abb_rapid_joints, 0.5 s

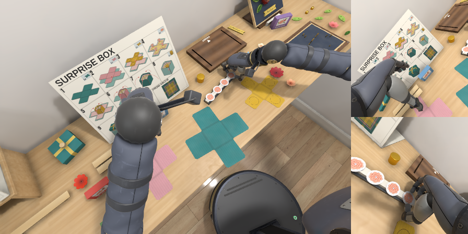R joints 64 21 -72 79 46 -60 32, 643 -26 14, 0 0 -100, 90 44 0, 19, tips 17 23 106, 17 70 108, 6 44 65, -10 41 57, -21 40 53. L joints 38 62 -10 119 62 -97 30, 492 362 216, 0 0 -100, -100 0 0, 96, tips 15 12 123, 21 -106 124, 4 -106 125, -13 -107 122, -28 -104 102. Torso joints 634. Base. Camera 263 346 653, 40 -9 -91, -36 -93 -6
T_ROB_R: MoveAbsJ [64.2,20.7,-72.0,78.6,46.2,-60.2,31.7], vmax, fine, tool0;
T_ROB_R: g_MoveTo 19.1;
T_ROB_R: Set_thumb [16.6,22.7,106.5];
T_ROB_R: Set_index [16.8,69.7,108.0];
T_ROB_R: Set_middle [6.4,43.8,64.6];
T_ROB_R: Set_ring [-9.6,40.8,57.3];
T_ROB_R: Set_little [-21.3,40.0,52.6];
T_ROB_L: MoveAbsJ [38.3,62.1,-9.5,118.8,61.8,-96.7,29.8], vmax, fine, tool0;
T_ROB_L: g_MoveTo 96.0;
T_ROB_L: Set_thumb [15.1,12.0,123.1];
T_ROB_L: Set_index [21.1,-105.7,124.2];
T_ROB_L: Set_middle [4.0,-106.2,125.3];
T_ROB_L: Set_ring [-12.5,-106.9,121.5];
T_ROB_L: Set_little [-28.1,-104.4,102.2];
Set_torso [633.9];
Set_base [0.0,0.0,0.0];

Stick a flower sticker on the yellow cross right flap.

T_ROB_R: MoveAbsJ [65.0,25.5,-70.4,85.7,47.8,-63.7,32.4], vmax, fine, tool0;
T_ROB_R: g_MoveTo 4.6;
T_ROB_R: Set_thumb [16.6,25.8,105.8];
T_ROB_R: Set_index [18.0,62.4,105.4];
T_ROB_R: Set_middle [6.4,45.2,62.1];
T_ROB_R: Set_ring [-10.6,41.9,56.0];
T_ROB_R: Set_little [-21.3,41.0,51.1];
T_ROB_L: MoveAbsJ [38.5,62.0,-9.6,119.0,61.7,-96.9,30.0], vmax, fine, tool0;
